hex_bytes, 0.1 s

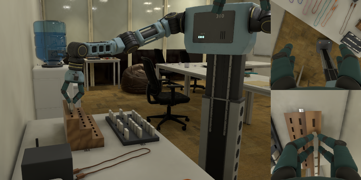R -281 260 1029, -15 99 -6, -93 -16 -32, 6, tips 19 -12 130, 19 11 130, -19 11 130, -19 -12 130. L 296 -93 711, 0 100 0, -77 0 64, 112, tips 19 66 131, 19 -66 131, -19 -66 131, -19 66 131. Base. Camera 468, 0 20 98, 100 -1 0

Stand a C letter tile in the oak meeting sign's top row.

800800800800800800FFF800800800800800800800800800800800800800800800800800800000800800800800800800800800800800800800800800800
